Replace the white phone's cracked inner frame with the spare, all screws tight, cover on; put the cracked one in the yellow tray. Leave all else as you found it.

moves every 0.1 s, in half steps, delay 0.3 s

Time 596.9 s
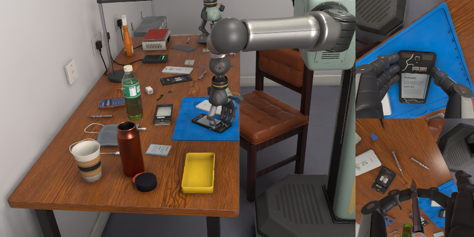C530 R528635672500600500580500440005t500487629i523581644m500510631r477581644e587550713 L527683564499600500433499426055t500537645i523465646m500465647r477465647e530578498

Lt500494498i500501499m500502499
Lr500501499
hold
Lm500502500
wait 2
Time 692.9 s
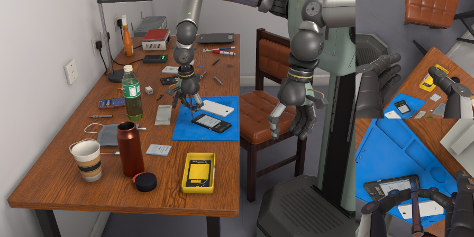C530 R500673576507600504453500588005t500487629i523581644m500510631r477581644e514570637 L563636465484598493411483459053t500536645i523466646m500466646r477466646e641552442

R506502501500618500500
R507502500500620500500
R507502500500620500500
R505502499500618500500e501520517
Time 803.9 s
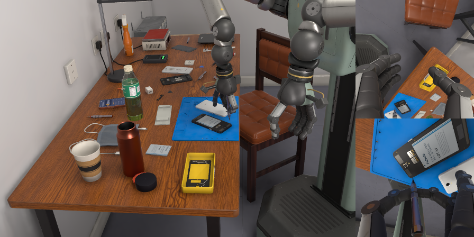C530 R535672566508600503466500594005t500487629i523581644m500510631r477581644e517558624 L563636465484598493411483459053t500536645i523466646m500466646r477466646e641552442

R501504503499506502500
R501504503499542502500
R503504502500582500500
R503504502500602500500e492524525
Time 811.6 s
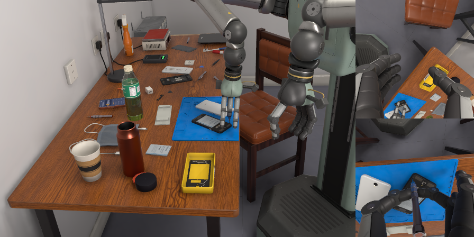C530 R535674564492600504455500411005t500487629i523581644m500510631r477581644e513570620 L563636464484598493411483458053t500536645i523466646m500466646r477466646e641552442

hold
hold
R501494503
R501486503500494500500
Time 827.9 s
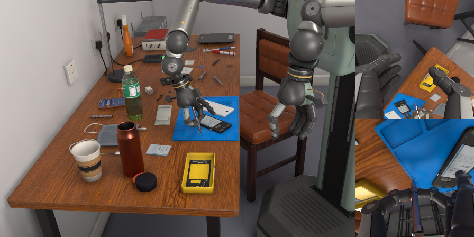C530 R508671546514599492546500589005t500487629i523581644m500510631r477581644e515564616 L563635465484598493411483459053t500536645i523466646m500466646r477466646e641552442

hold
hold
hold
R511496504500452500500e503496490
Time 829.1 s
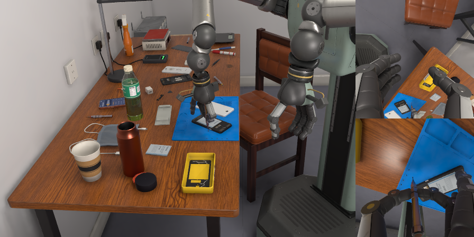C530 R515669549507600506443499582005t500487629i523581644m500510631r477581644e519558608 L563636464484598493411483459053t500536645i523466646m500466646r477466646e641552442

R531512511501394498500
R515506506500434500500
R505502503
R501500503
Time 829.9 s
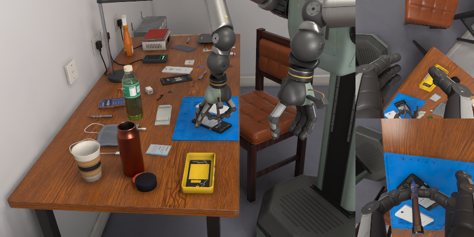C530 R524672552499599510400499493005t500487629i523581644m500510631r477581644e523553603 L563636464484598493411483459053t500536645i523466646m500466646r477466646e641552442

hold
R501500503498500499500
R501502503
R500504504498500499500
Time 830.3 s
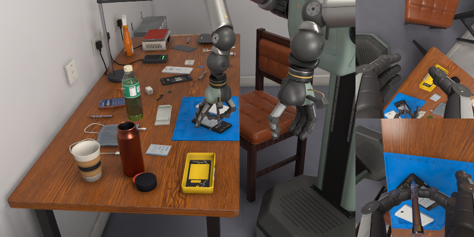C530 R524672552499599511400499493005t500487629i523581644m500510631r477581644e523553602 L563636464484598493411483459053t500536645i523466646m500466646r477466646e641552442

R499502506
R499500506
R499500506
R497500505
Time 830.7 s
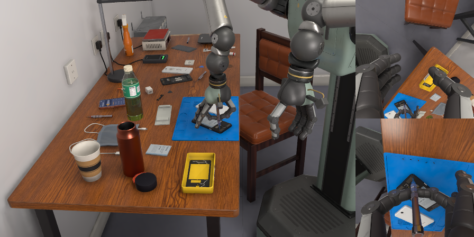C530 R524673552499600510400500493005t500487629i523581644m500510631r477581644e522553604 L563636464484598493411483459053t500536645i523466646m500466646r477466646e641552442

R497500505
R497498505
R497498505
hold
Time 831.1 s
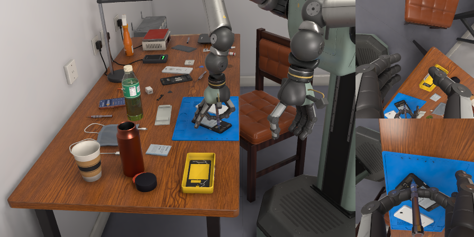C530 R523673553499600510400500493005t500487629i523581644m500510631r477581644e522553604 L563636464484598493411483459053t500536645i523466646m500466646r477466646e641552442

R500498504
hold
hold
hold
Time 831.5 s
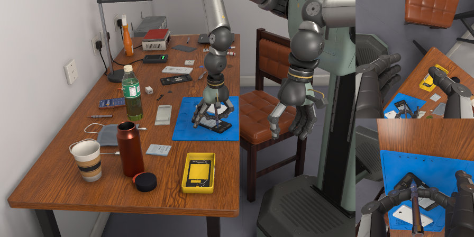C530 R522673553499600510400500493005t500487629i523581644m500510631r477581644e522553605 L563636464484598493411483459053t500536645i523466646m500466646r477466646e641552442

hold
hold
hold
hold
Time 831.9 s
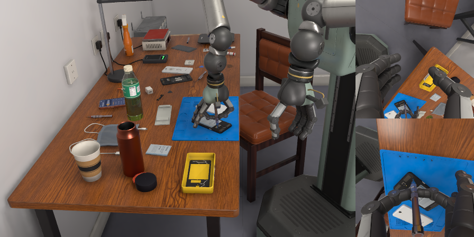C530 R522673553499600510400500493005t500487629i523581644m500510631r477581644e522553605 L563636464484598493411483459053t500536645i523466646m500466646r477466646e641552442

hold
hold
hold
hold
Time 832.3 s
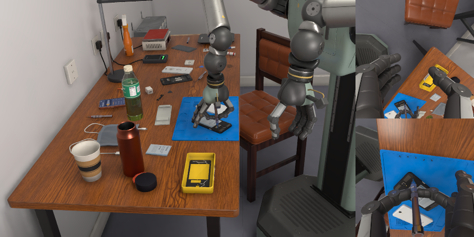C530 R522673553499600510400500493005t500487629i523581644m500510631r477581644e522553605 L563636464484598493411483458053t500536645i523466646m500466646r477466646e641552442

hold
hold
hold
hold
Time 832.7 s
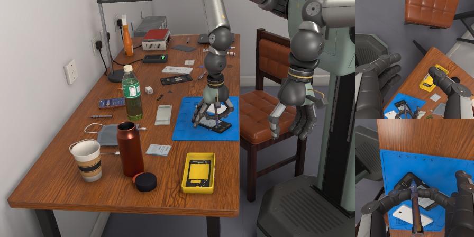C530 R522673553499600510400500493005t500487629i523581644m500510631r477581644e522553605 L563636464484598493411483459053t500536645i523466646m500466646r477466646e641552442

hold
hold
hold
hold
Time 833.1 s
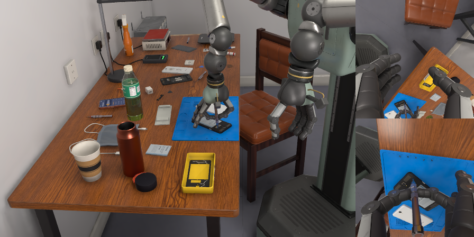C530 R522673553499600510400500493005t500487629i523581644m500510631r477581644e522553605 L563636464484598493411483459053t500536645i523466646m500466646r477466646e641552442

hold
hold
hold
hold
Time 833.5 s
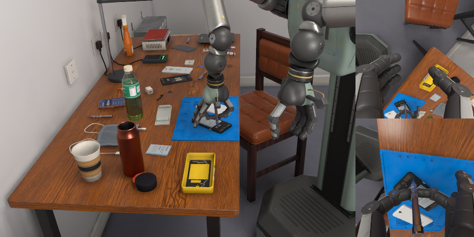C530 R522673553499600510400500493005t500487629i523581644m500510631r477581644e522553605 L563636464484598493411483459053t500536645i523466646m500466646r477466646e641552442

hold
hold
hold
hold
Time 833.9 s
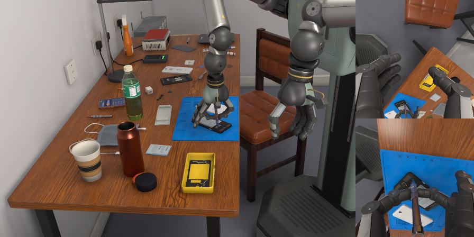C530 R522673553499600510400500493005t500487629i523581644m500510631r477581644e522553605 L563636464484598493411483459053t500536645i523466646m500466646r477466646e641552442

hold
hold
R502498501
R503498499
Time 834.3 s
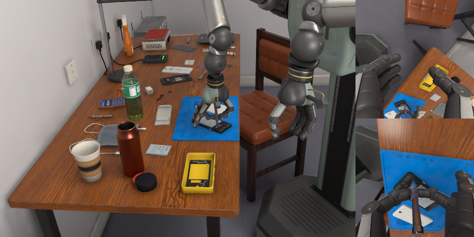C530 R522673553499600510400500493005t500487629i523581644m500510631r477581644e522553605 L563636464484598493411483459053t500536645i523466646m500466646r477466646e641552442

hold
R504500500
hold
hold
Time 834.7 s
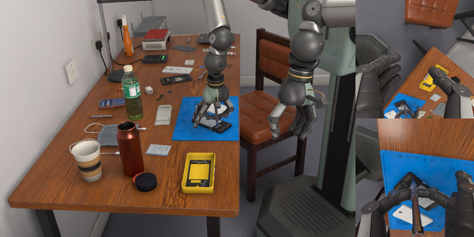C530 R522673553499600510400500493005t500487629i523581644m500510631r477581644e522553604 L563636464484598493411483459053t500536645i523466646m500466646r477466646e641552442

hold
R501502503
R501506503
hold
R501502503500508500500
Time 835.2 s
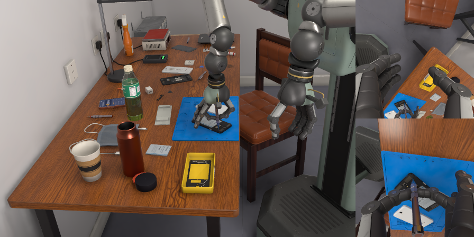C530 R523673553499600510400500493005t500487629i523581644m500510631r477581644e522554604 L563636464484598493411483458053t500536645i523466646m500466646r477466646e641552442

R501502505500548500500
R503502507499594502500
R503502507499616502500
R503502507500618500500e481530533
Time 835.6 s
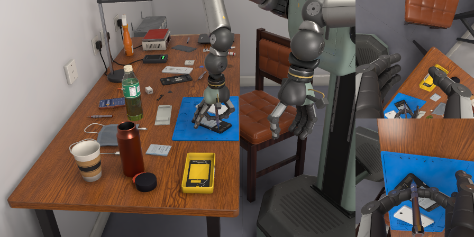C530 R523674553500600510400500499005t500487629i523581644m500510631r477581644e521555605 L563636464484598493411483459053t500536645i523466646m500466646r477466646e641552442

R504502505500620500500
R504502505500620500500
R504502505500618500500
R505502503500620500500
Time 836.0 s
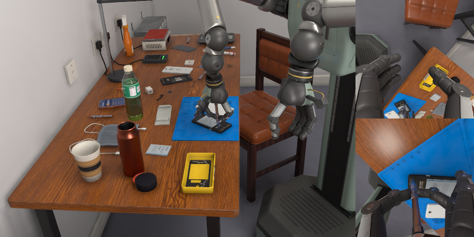C530 R523674554506600506433500574005t500487629i523581644m500510631r477581644e517561613 L563636465484598493411483459053t500536645i523466646m500466646r477466646e641552442

R506502501500620500500e487528537
R506504501500620500500
R506504501500620500500
R505502499500618500500e493526519
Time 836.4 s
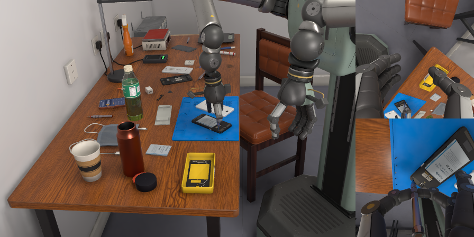C530 R524674554509600498516500599005t500487629i523581644m500510631r477581644e514568622 L563636465484598493411483459053t500536645i523466646m500466646r477466646e641552442

R504502498500620500500
R504504498500622500500e495520504
R504504498500622500500
R503502499500620500500
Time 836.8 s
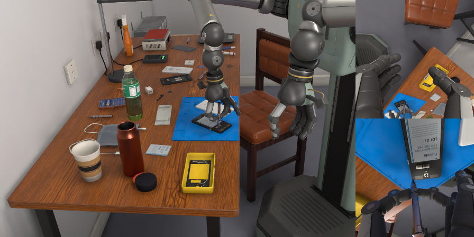C530 R525674553504600492586501551005t500487629i523581644m500510631r477581644e512573626 L563636465484598493411483458053t500536645i523466646m500466646r477466646e641552442

R501502498498620499500e499518483
R499504497498618499500
R498502499500620500500e500506472
R498502499500620500500e505484464
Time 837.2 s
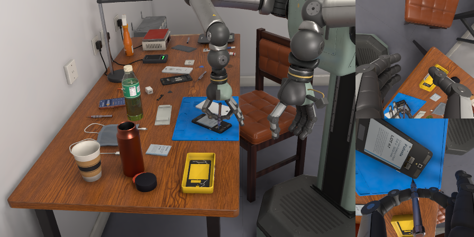C530 R525674552496600491593501464005t500487629i523581644m500510631r477581644e512577625 L563636465484598493411483459053t500536645i523466646m500466646r477466646e641552442

R498502499500618500500e510468455
R497502501500618500500e512460460
R496502502500620500500e509480466
R496502502500620500500e506490474
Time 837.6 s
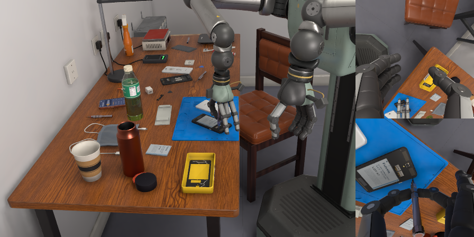C530 R524674552490599498520500402005t500487629i523581644m500510631r477581644e513574618 L563635465484598493411483459053t500536645i523466646m500466646r477466646e641552442

R497502505500618500500e504494481
R499502506500612500500
R500502504500570500500
hold
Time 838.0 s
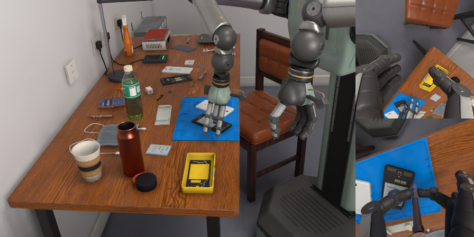C530 R523674552492600506436500423005t500487629i523581644m500510631r477581644e514570612 L563636464484598493411483459053t500536645i523466646m500466646r477466646e641552442

R501502503500504500500
hold
hold
R501494503
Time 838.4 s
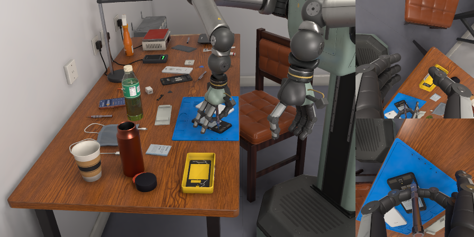C530 R523674552495600508416500446005t500487629i523581644m500510631r477581644e514571612 L563636464484598493411483459053t500536645i523466646m500466646r477466646e641552442

R501486503500492500500
R502488501498452499500e506476501
R504494500498412499500
R504496500499394502500
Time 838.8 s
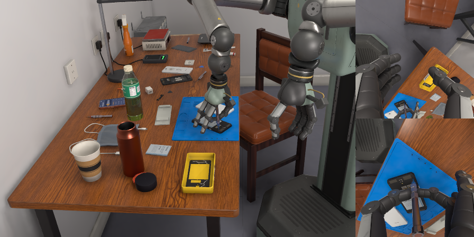C530 R523673552495600508416500445005t500487629i523581644m500510631r477581644e514571612 L563636464484598493411483458053t500536645i523466646m500466646r477466646e641552442

R504498500500388500500
R504498500500390500500e502480515
R503500502498390499500
R505498503500390500500
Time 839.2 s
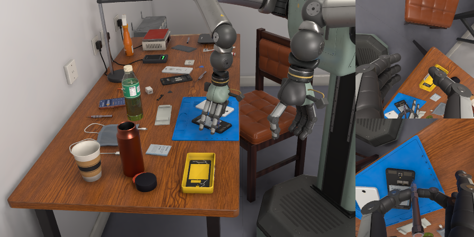C530 R523672552491600502475500403005t500487629i523581644m500510631r477581644e515566613 L563635464484598493411483459053t500536645i523466646m500466646r477466646e641552442

R504498505500388500500e503484518
R504498505498388499500
R504498505498390499500
R503500507500388500500e505486512
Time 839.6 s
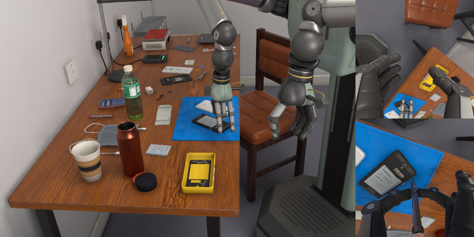C530 R524672552491600496546500411005t500487629i523581644m500510631r477581644e516562617 L563636464484598493411483459053t500536645i523466646m500466646r477466646e641552442

R501500505500390500500
R500498504500390500500
R500498504500390500500
R500498504497390501500e499504502
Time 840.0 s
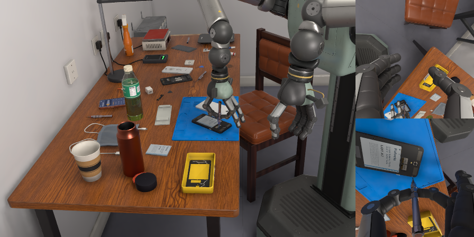C530 R525672552499600491599500484005t500487629i523581644m500510631r477581644e517559621 L563636465484598493411483459053t500536645i523466646m500466646r477466646e641552442

R499498506497390501500e492518505
R499498506500390500500
R498498503500388500500e503500476
R499500502500388500500e501502479
